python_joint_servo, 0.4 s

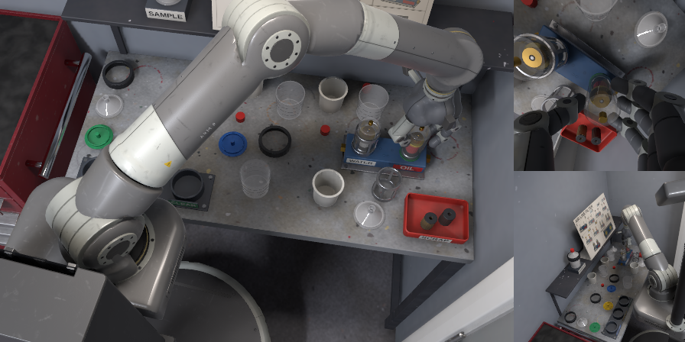R joints 36 54 -22 74 3 65 -27, 503 -513 129, 1 -2 -100, 62 -79 2, 43, tips 0 -31 175, 30 24 177, 0 36 178, -30 25 176. Torso joints 856. Base. Camera -183 -330 1199, 43 12 -90, 24 -97 -1
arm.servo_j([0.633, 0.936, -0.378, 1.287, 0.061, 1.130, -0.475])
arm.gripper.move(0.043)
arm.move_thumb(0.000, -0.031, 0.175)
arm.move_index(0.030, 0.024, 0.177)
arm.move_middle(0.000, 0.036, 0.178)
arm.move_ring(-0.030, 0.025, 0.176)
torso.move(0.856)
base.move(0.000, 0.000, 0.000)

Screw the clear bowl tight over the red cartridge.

arm.servo_j([0.513, 0.997, -0.586, 1.266, 0.223, 1.203, 0.260])
arm.gripper.move(0.029)
arm.move_thumb(0.000, -0.022, 0.173)
arm.move_middle(0.000, 0.022, 0.175)
arm.move_ring(-0.030, 0.025, 0.177)
